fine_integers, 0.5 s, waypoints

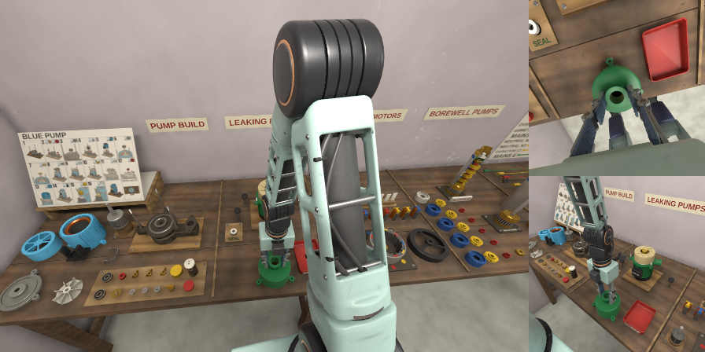R 336 19 93, -1 -1 -100, -10 -100 1, 44. Base. Camera 4 119 779, 73 -14 -67, -19 -98 0
33568,1908,9291,31318,-1559,-121,4423,0,0,0

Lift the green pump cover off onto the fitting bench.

33530,1916,8313,31320,-1545,-98,3332,-9,-4,1
